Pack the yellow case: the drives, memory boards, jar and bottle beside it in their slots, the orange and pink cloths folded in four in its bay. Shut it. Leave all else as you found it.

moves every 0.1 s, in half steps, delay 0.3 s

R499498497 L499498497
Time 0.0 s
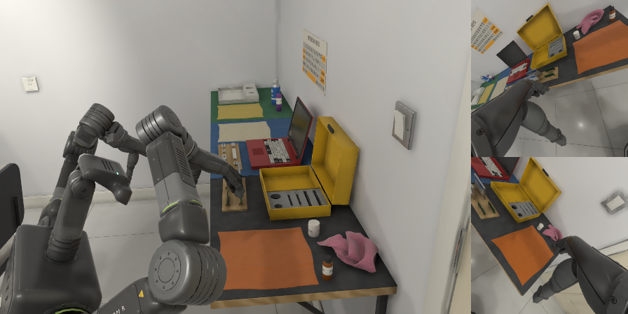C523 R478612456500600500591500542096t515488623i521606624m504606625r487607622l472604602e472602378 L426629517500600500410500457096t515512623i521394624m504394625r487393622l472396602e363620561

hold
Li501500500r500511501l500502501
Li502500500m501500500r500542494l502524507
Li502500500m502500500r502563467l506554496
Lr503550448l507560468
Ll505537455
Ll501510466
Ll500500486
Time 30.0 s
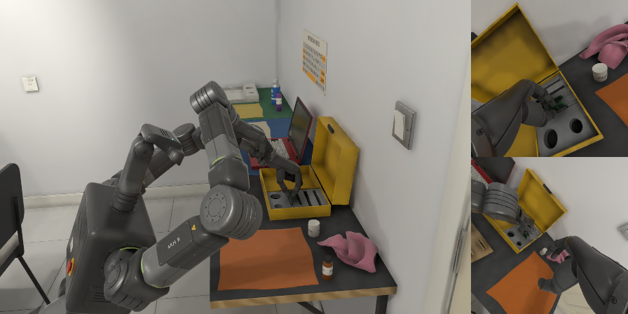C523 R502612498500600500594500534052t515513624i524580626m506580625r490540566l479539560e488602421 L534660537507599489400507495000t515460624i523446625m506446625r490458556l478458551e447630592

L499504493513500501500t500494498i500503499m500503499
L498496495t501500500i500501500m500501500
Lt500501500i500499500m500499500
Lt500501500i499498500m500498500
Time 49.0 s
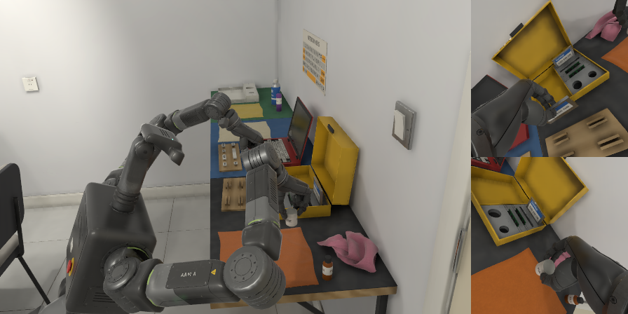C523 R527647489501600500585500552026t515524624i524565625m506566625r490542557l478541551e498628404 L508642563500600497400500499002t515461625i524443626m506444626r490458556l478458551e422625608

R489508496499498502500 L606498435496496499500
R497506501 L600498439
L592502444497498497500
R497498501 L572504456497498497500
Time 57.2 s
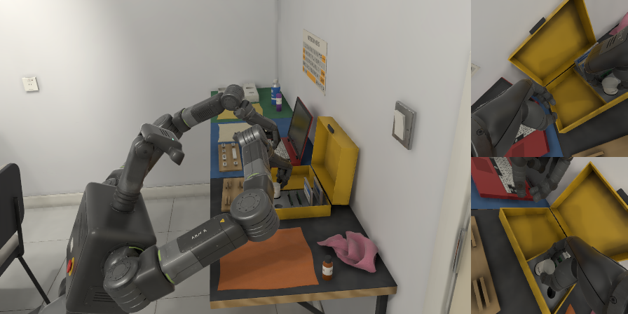C523 R523656544498600498581503558026t516525624i524565625m506566625r490543556l478541551e501625452 L520639580504600500400504497014t515467624i524439625m506438625r490460566l479461560e427625605

R499510497
R499508497t501510498i499494499m500496499
R499502497t500503500i500498500m500499500
R499494497t500499500i500501500m500501500
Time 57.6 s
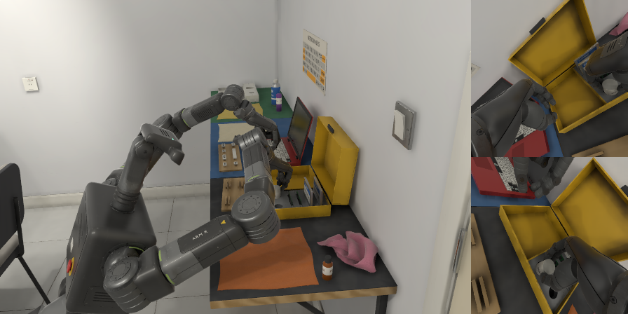C523 R523659544498600498581503558026t516525624i524565625m506566625r490543556l478541551e502626452 L520639580504600500400504497014t515467624i524439625m506438625r490460566l479461560e427625605

Rt500499500m500501500
Rt500499500i500502500m500502500
Rt500498500i500503500m500503500
Rt500494500i500508500m500507500r500499502l500499501
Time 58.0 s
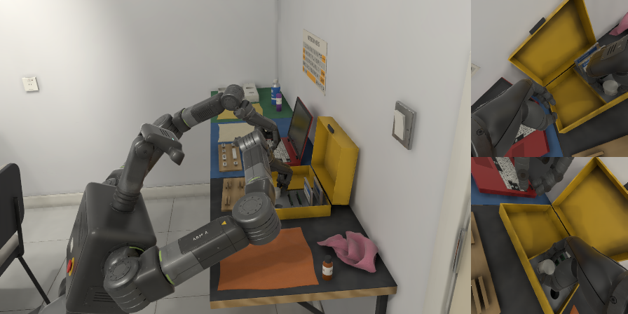C523 R523660544498600498581503558028t515523624i524566626m506567625r490543556l478541551e502626452 L520639580504600500400504497014t515467624i524439625m506438625r490460566l479461560e427625605

Ri500508500r500498504l500499503
Rt500497500m500505500l500499503
Ri499502500r500499506l501499505
hold
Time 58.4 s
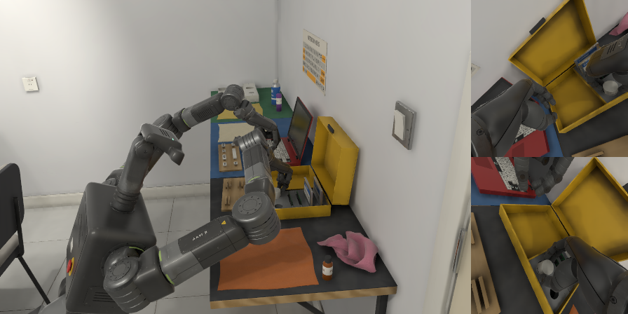C523 R523660544498600498581503558035t515520624i524570626m506571625r490543556l478541551e502626452 L519639580504600500400504497014t515467624i524439625m506438625r490460566l479461560e427625605

R499492497l500500503
R499486497r500500502l500500502
R499476497r500500502l500500502
R498470495i500501500
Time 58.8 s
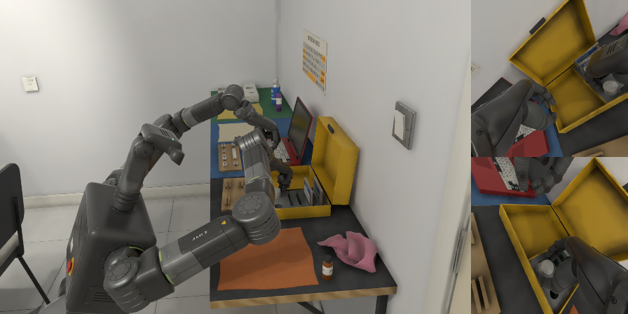C523 R523660544498600498581503558043t515517624i524575626m506576625r490541563l479540556e502626452 L520639580504600500400504497014t515467624i524439625m506438625r490460566l479461560e427625605

R502462486r500500502
R506458470500502500500
R512464444500506500500
R516474422500508500500
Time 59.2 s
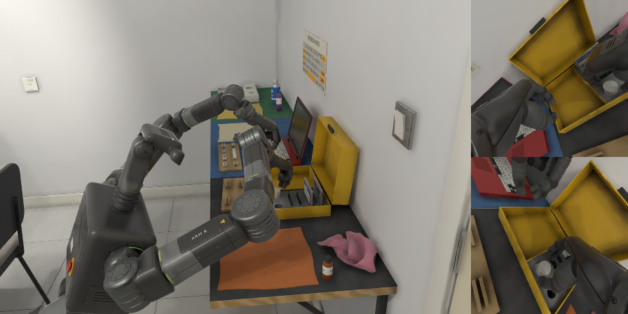C523 R523656544498600498581503558044t515517624i523576626m506576625r490541565l478540559e501625452 L520639580504600500400504497014t515467624i524439625m506438625r490460566l479461560e427625605

R523486401500510500500
R526494388500510500500
R529498380500512500500
R528498378500512500500e497514395
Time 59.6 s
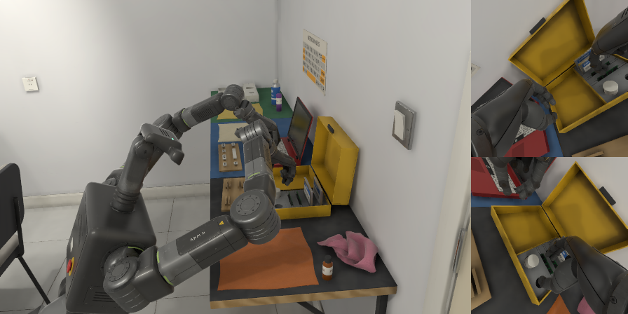C523 R525650534498600498583503556044t515517624i523576626m506576625r490541566l478540559e502622444 L519639580504600500400504497014t515467624i524439625m506438625r490460566l479461560e427625605

R528498382501512498500e490512401
R527496386501510498500
R526498388500510500500
R527496384500510500500
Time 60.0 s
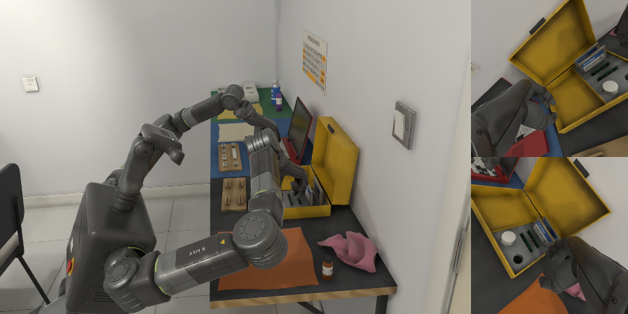C523 R531649512498600499587502549044t515517624i523576626m506576625r490541566l478540559e503624425 L520639580504600500400504497014t515467624i524439625m506438625r490460566l479461560e427625605

R527498384498510499500
R526498388498512499500
R526498388500512500500
R527498386500512500500e464520429
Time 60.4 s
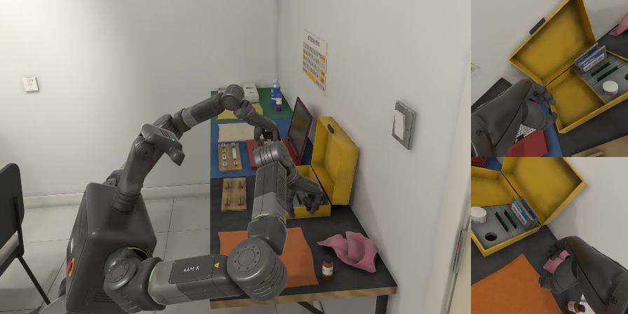C523 R537649490499600500590501543044t515517624i523576626m506576625r490541566l478540559e499628406 L520638580504600500400504497014t515467624i524439625m506438625r490460566l479461560e427625605

R526500394500510500500
R520500409499508497500
R513506436498506499500
R509506461498504499500
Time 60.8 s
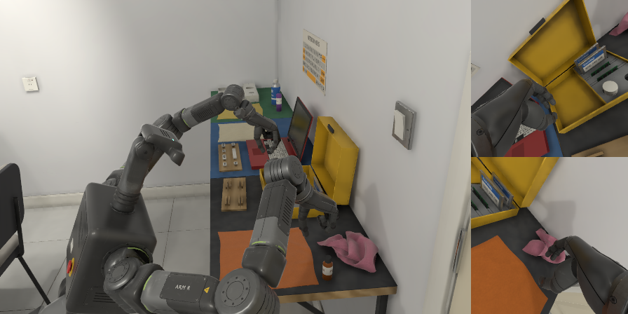C523 R543649467499600500593501536044t515517624i523576626m506576625r490541566l478540559e493633391 L520639580504600500400504497014t515467624i524439625m506438625r490460566l479461560e427625605

R506504481
hold
hold
hold
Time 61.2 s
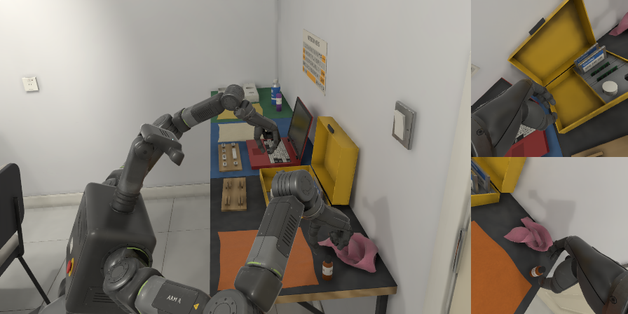C523 R546650453499600500595501531044t515517624i523576626m506576625r490541566l478540559e489636383 L520639580504600501400504497014t515467624i524439625m506438625r490460566l479461560e427625605

hold
R497496501
hold
R497496503
R496496505
R497496503
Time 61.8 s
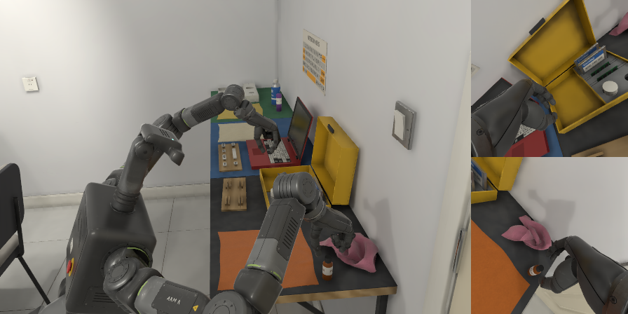C523 R547651452500600499595501531044t515517624i523576626m506576625r490541566l478540559e488636382 L520639580504600501400504497014t515467624i524439625m506438625r490460566l479461560e427625605

hold
hold
R498506499
R498514499
R497528501
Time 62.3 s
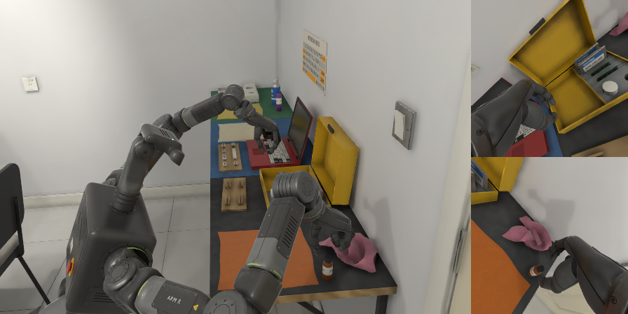C523 R547650452500600499595501531044t515517624i523576626m506576625r490541566l478540559e488636383 L520639580504600501400504497014t515467624i524439625m506438625r490460566l479461560e427625605

R497538501503500499500
R498546499
R499544497
R498534499
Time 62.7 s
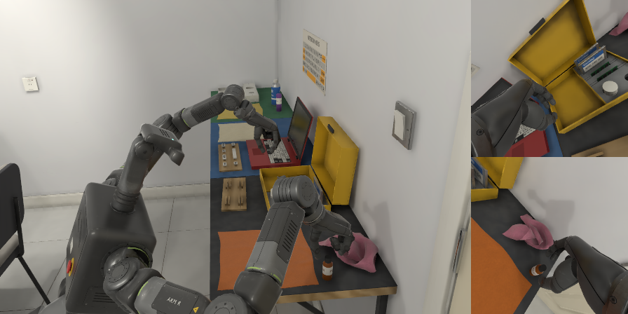C523 R547654453500600500595500531044t515517624i523576626m506576625r490541566l478540559e488637382 L520638580504600501400504497014t515467624i524439625m506438625r490460566l479461560e427625605

R497524501500502500500
hold
hold
hold
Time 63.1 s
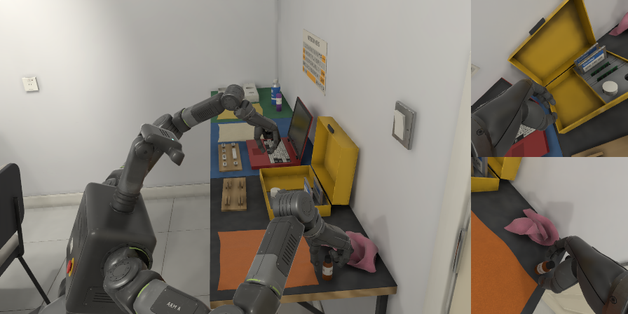C523 R547663452500600501595500531044t515517624i523576626m506576625r490541566l478540559e487641379 L520639580504600501400504497014t515467624i524439625m506438625r490460566l479461560e427625605

Rt500505500i500494500m500495500
hold
Rt500505500i500494500m500495500
Rt500504500i500494500m500495500
Rt500504500i500494500m500495500
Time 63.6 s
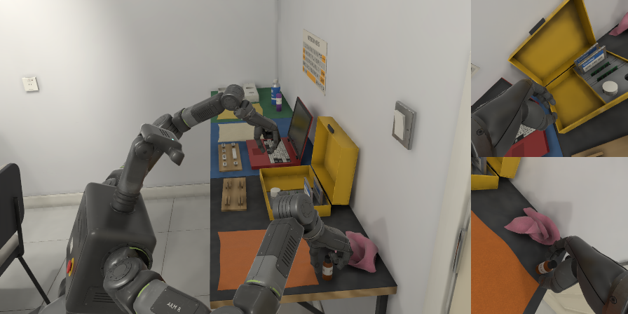C523 R547664452500600501595500530039t515520624i523573626m506573625r490541566l478540559e487642379 L520638580504600501400504497014t515467624i524439625m506438625r490460566l479461560e427625605

Rt500504500i500493500m500495500
Rt499505500i500493500m500495500
Rt499505500i500493500m500495500
Rt500502500i500493499m500495500
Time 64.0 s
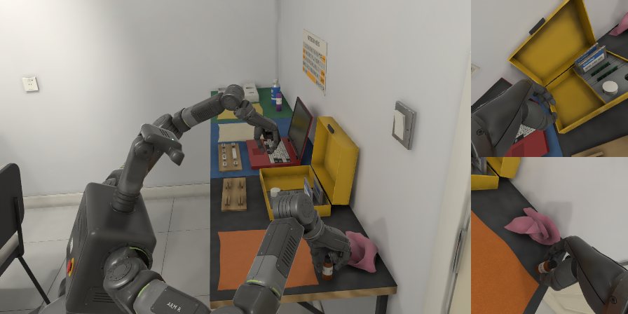C523 R547664452500600501595500530027t516525624i523565626m506567625r490541566l478540559e487642379 L520639580504600501400504497014t515467624i524439625m506438625r490460566l479461560e427625605

Rt500499500i500499499m500495500
Rm500495500
Rt501506499i499496499m500499499
Rt501513497i499493498m500498498r500500498l501500499
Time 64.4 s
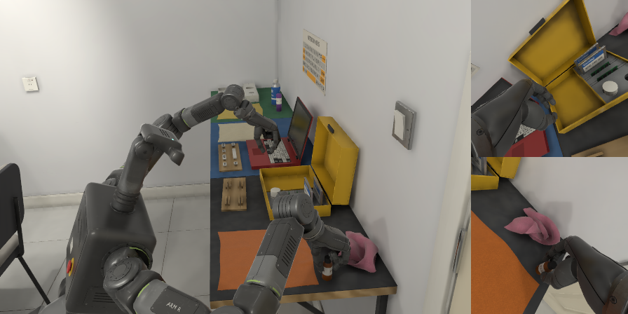C523 R547664453500600501595500530019t514526625i524560626m506561626r490541566l478540559e487642379 L520638580504600501400504497014t515467624i524439625m506438625r490460566l479461560e427625605

Rt501515497i499493499m500497498r500500497l501500497
R498496499t501513497i499493498m500496498
R498490499m500495498r500500497l500500498
R498480499t502511497i498492497r500500497l500500498
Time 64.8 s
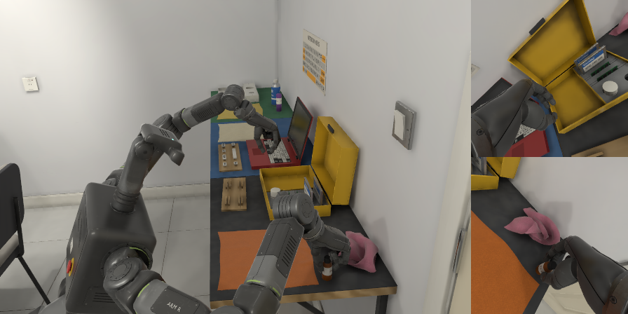C523 R547664452500600501595500530017t514527625i524559626m506560625r490541565l479540558e487642379 L520639580504600501400504497014t515467624i524439625m506438625r490460566l479461560e427625605

R499468502l500500498
R498458506r499500497l500501498
R494450515500498500500
R488448536500494500500t502512497i499493498r500501497l500501498e517468533
